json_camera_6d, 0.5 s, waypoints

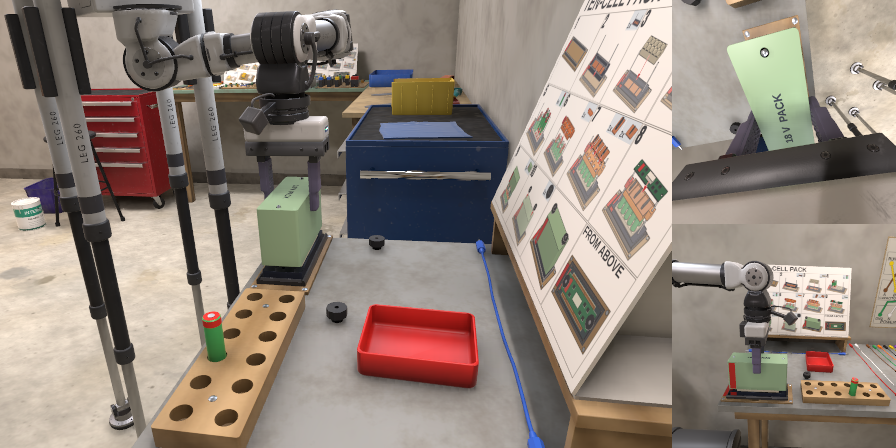R -65 -34 699, 3 93 37, -99 -3 16, 57. Camera 327, -3 -93 -37
{"arm": {"position": [-0.065, -0.034, 0.699], "rotation": [-0.162, 0.372, -0.914, -0.986, -0.031, 0.162], "gripper": 0.057}}

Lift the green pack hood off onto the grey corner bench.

{"arm": {"position": [-0.062, -0.117, 0.665], "rotation": [-0.150, 0.373, -0.916, -0.988, -0.026, 0.151], "gripper": 0.053}}
